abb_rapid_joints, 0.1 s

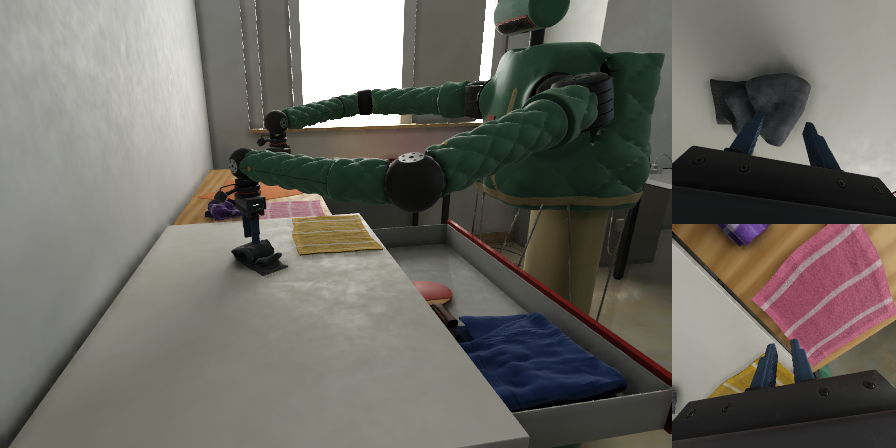R joints 89 54 -95 95 89 -84 68, 830 -364 964, -1 0 -100, -46 -89 0, 20. L joints 74 24 -79 75 75 -90 72, 924 74 889, 0 0 -100, 38 -92 0, 56. Torso joints 692. Base. Camera 841 1188 1285, -14 -94 -32, -99 15 -2
T_ROB_R: MoveAbsJ [89.2,53.9,-95.3,94.7,88.7,-84.1,68.4], vmax, fine, tool0;
T_ROB_R: g_MoveTo 19.9;
T_ROB_L: MoveAbsJ [74.4,24.4,-79.0,75.4,74.7,-90.1,72.0], vmax, fine, tool0;
T_ROB_L: g_MoveTo 55.5;
Set_torso [692.1];
Set_base [0.0,0.0,0.0];

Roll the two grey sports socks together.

T_ROB_L: MoveAbsJ [73.7,24.2,-79.8,75.0,74.4,-89.0,69.6], vmax, fine, tool0;
T_ROB_L: g_MoveTo 53.5;
